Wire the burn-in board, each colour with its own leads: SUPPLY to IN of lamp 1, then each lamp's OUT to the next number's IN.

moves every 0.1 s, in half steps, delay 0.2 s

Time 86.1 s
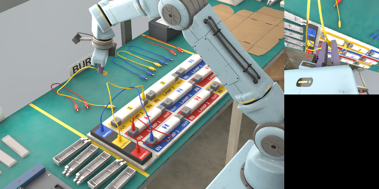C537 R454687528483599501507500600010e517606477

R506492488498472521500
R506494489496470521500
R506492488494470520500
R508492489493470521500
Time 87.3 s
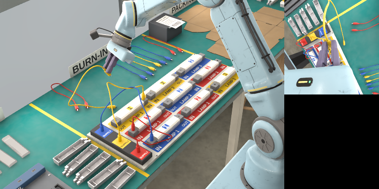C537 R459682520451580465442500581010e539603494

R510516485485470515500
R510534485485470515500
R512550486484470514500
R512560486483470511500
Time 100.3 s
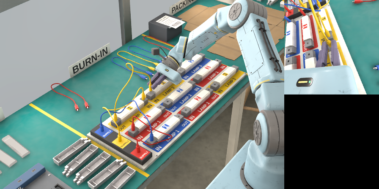C537 R493721548431543442435499576010e571645534

R500514500
R500518500
R500522500
R500522500e504516505
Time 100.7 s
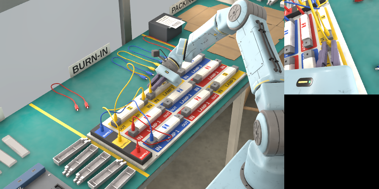C537 R493723548431543442435499576010e570647534

hold
R502514501
hold
hold
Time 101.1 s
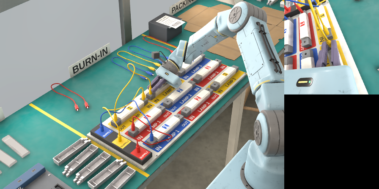C537 R493724548431542442435500576010e571649535

R502508501
R500502500501500498510
R500500500
hold
hold
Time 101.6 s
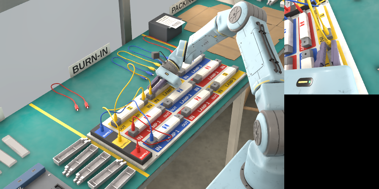C537 R493724548431543442436500577019e571649535

hold
hold
R518480518501502498500
R529458535503506495500
R522434541507514490500
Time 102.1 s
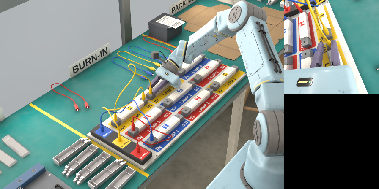C537 R493724548431543442436500577021e571648535

R503422533510520485500
R493418526512524481500
R491420525512526477500
R490428524511526479500
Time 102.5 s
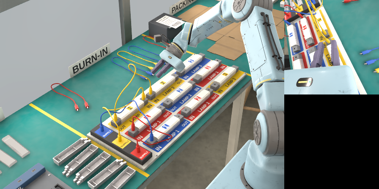C537 R497709556429553454446500584021e573636530

R489436526509526478500
R491460525508528477500
R490484524508528477500
R492496523508526477500
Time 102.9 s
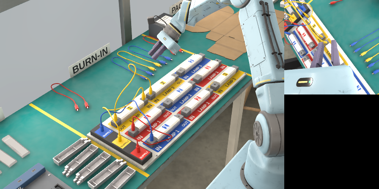C537 R495694562431568473464501593021e567618519

R492500523506526476500
R492502523504526475500
R491502522504526475500
R493502521501526476500
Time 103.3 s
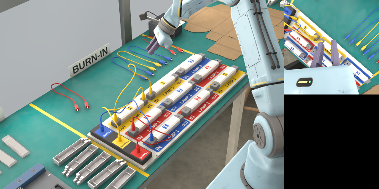C537 R493693568443582492486501599021e555611510

R493502521500528475500
R493504521500528475500
R494504520499526477500
R496504521497526476500
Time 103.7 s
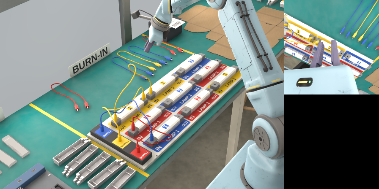C537 R491693572456590502505501600021e547610507

R494504520495526475500
R492508519495526475500
R494512520494526477500
R494518520491528477500
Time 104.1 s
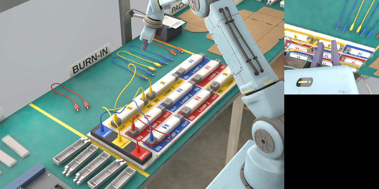C537 R490694576474596506525501597021e536614504

R495526518490528477500
R493538517490526477500
R493550517489526478500
R494568515488526480500
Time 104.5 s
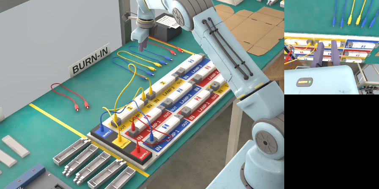C537 R489698580492600503545501590021e525624506

R495584513488524480500
R495594513489522483500
R496594512489520487500
R498568508493514492500
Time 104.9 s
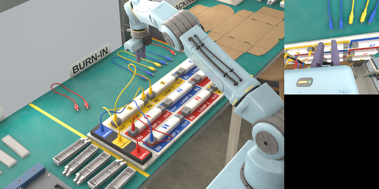C537 R487714584508600494561500579021e518645514

R498542504496508495500
R499520502
hold
hold
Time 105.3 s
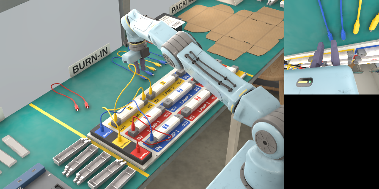C537 R487728585513598488568500573021e519667520

hold
hold
R502512501
R502522501500498500500
R502526501
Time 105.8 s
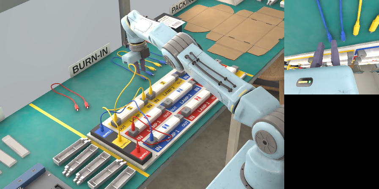C537 R487728585513598488568500573021e519667520

R502522501
R502518501
R502512501
R500506500
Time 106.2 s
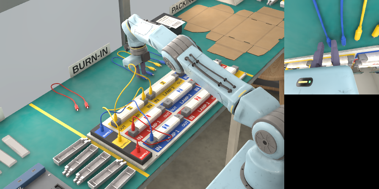C537 R487733586513598488568500574021e519671521

hold
hold
R500500500502500501479
hold
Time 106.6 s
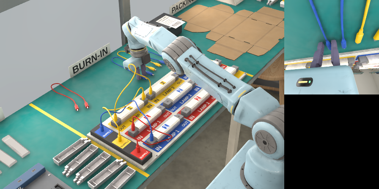C537 R487734586513598488568500574021e519671521

hold
hold
hold
hold
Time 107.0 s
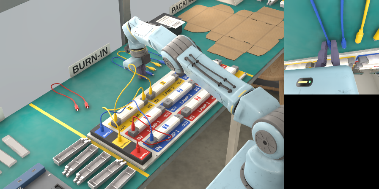C537 R487734586512599489568500574011e518670520

hold
hold
R502498496500486500500
R502494492500472500500
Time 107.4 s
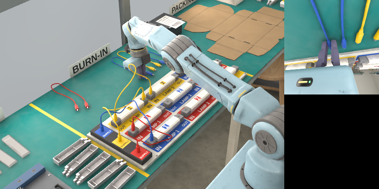C537 R487734586512599489568500574010e518670520

R502494488500468500500
R502496488500466500500
R501498489500466500500
R501500489500468500500
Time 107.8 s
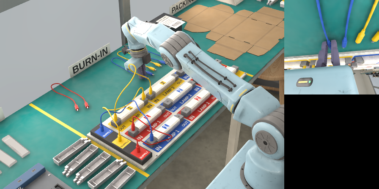C537 R488734584514599491555500584010e516664518

R503500490500466500500e499470493
R503500490500466500500
R503500490500466500500
R501500489500466500500
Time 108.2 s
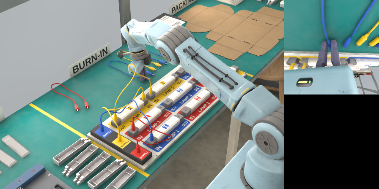C537 R488733581516599496527500596010e515656515

R502498488500468500500
R502500488500466500500
R501500489500466500500
R501502489500468500500
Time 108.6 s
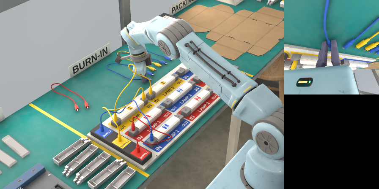C537 R489733579517599499505500600010e515651514

R501504489501470498500
R500504491501474498500
R500502496500484500500
R502502496498490499500
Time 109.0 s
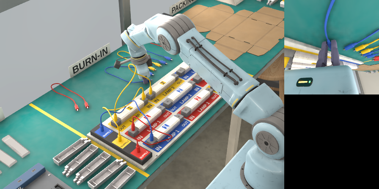C537 R489734577517598504477500597010e514646511

hold
R500502500501498498510
R504500502505500487506
R505498503508500472500
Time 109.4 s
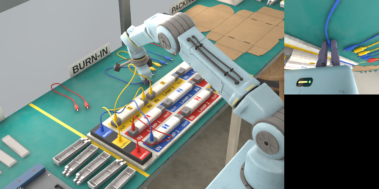C537 R489734576517598505471500596010e515645511

R504498502509500466500
R504500502510500467500
R506504501510500467500
R504506500510500469500
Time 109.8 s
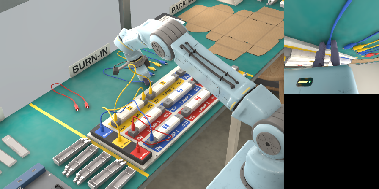C537 R490734577536593511471500596017e507653507

R503506499506500480500
R503508499502500492492
R503508499500500500492
R503508499500500500492
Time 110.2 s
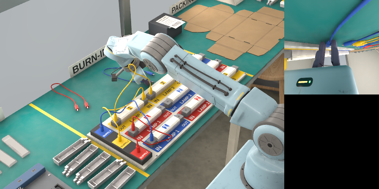C537 R490734577552584516471500596017e502659504

R502508501498500499493
R501508503497502501494
R501508503499500502495
R502508501499500502495
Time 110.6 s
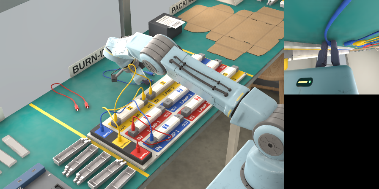C537 R491734576553583516471500596011e502660504

R502508501
hold
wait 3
R503478499499500502500
R505446496499498506500
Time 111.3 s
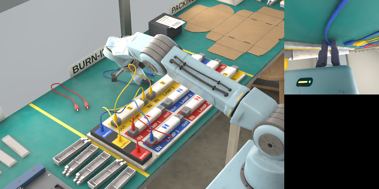C537 R491734576552584516471500596010e502660504

R508416489498498512500
R511406479494498515500
R514402473492498519500
R515404472493498521500
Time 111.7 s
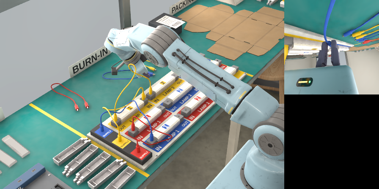C537 R492723575548586516470500595010e504649502

R516408470492498523500e557398478
R518410466491496525500
R520430461490496528500
R520454458488494532500
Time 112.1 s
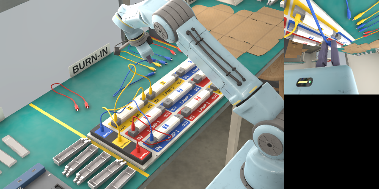C537 R495702569534593512468500595010e514625496

R523472456487494534500
R523486456487496534500
R521492455487496534500
R524492454485494533500
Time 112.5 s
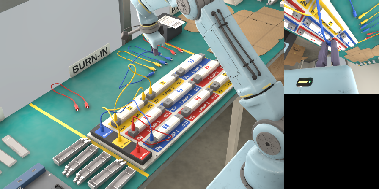C537 R501691558508600503464500593010e532605491

R524492454485494533500
R524492454485496533500
R525492452485496533500
R524494454485494533500
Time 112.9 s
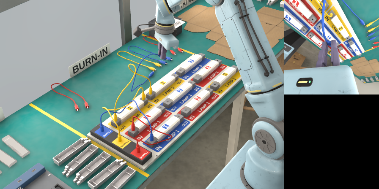C537 R505689549486599494460500592010e543598490

R523494456485494533500
R524494454484496535500
R525500452482496534500
R526508455483494532500
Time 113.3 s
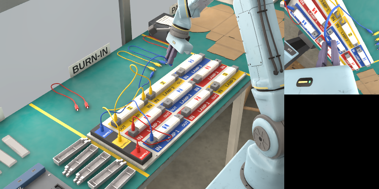C537 R510688539463591482457500590010e556593489

R526520455486494531500
R525532457486494531500
R524548458484494530500
R523566460484496526500
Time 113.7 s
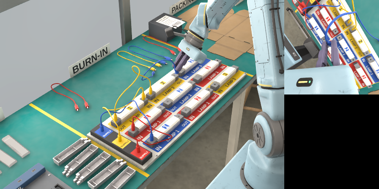C537 R516690528443577470454500589010e566593492

R518580469487496520500
R514588478492496516500e532572580
R510580485494498511500
R506558488496500507500
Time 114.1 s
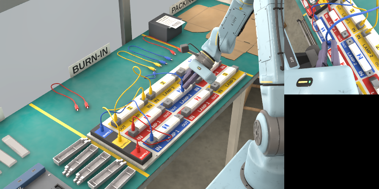C537 R521704520431560460450500587010e574602505

R503532495
hold
hold
R500500500
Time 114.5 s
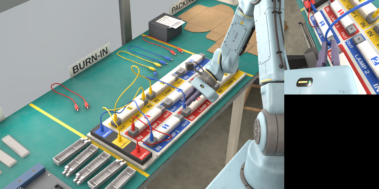C537 R522717518427554458450500586010e578614516

hold
hold
hold
R489504492
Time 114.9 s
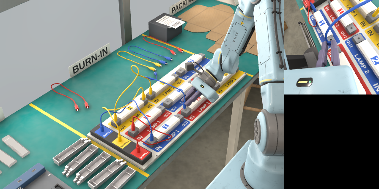C537 R523717518427554458450500586010e578614516

R477510483498500499500
R476512481
R482508486
R490508493
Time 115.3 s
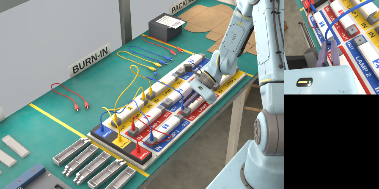C537 R520718516428555458450501586010e576615517

R495508497
R498508499
R500508500
R500510500
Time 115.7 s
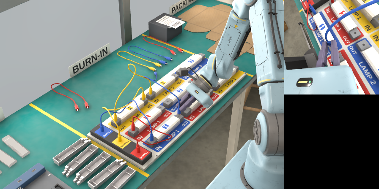C537 R518720514428554457450501586010e575616518

R500514500
R501518498
R501524498
R500522500
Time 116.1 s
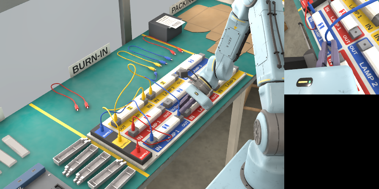C537 R517722514427554457450501586010e575618519

R500516500
hold
hold
hold
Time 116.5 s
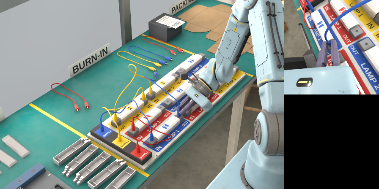C537 R517724514427553457450501586010e575620521

R500508500
R500502500502500496510
hold
R501500498
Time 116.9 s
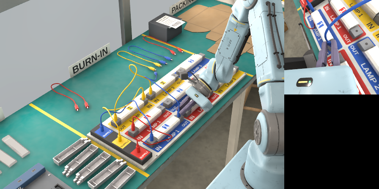C537 R517724514427553457450501586010e575620521

hold
hold
hold
R518476514501498498500
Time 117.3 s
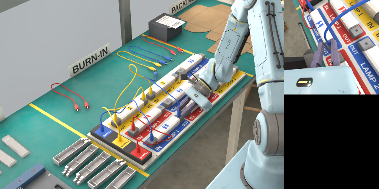C537 R517724514428554457450501587021e575619520

R530450529504496497500
R523426534505492494500
R507412533507486490500
R495406531510482485500
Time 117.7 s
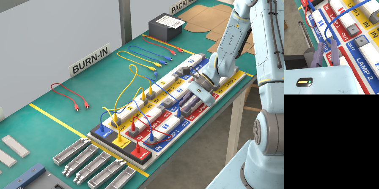C537 R521717518429556457448500586021e575611514

R490412533511480483500
R484434539514478482500
R482460543516476482500
R483480545516474482500
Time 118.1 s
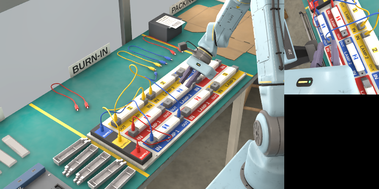C537 R521699524441566454438500579021e571601503

R483494545518474482500
R482502547520474483500
R482504547522474484500
R484504548522474484500
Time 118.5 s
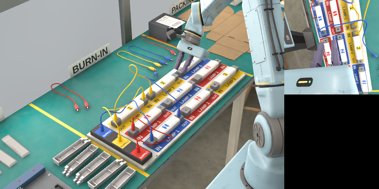C537 R517693536462580454423500564021e561602502

R485502546522474484500
R482504547523474487500
R482504547524474488500
R484504548525476491500
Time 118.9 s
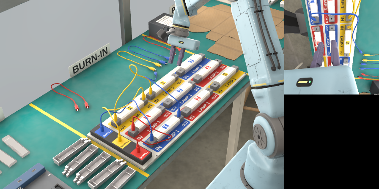C537 R513693545479590461413500549021e555604504

R481504549525476491500
R481504549525474491500
R480506551526474493500
R483508550527474496500
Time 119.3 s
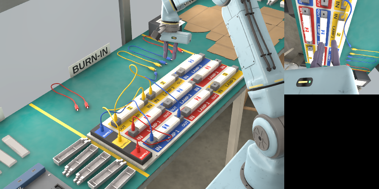C537 R509694556492597475405500531021e549608505

R483512550527474496500e486514509
R478518550527474496500
R478528550526476498500
R480554546525478500500
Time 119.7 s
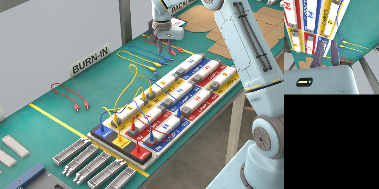C537 R504696568500600497400500509021e543613507

R484580544522480500500
R487596538520482501500
R486600531519484503500
R490582524514486503500
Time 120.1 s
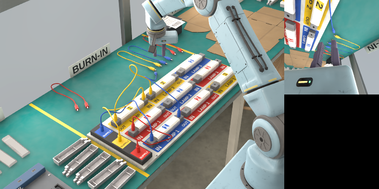C537 R500709578499599514400501492021e538621512

R493564517511490501500
R497534510506496501500
R499510502
hold
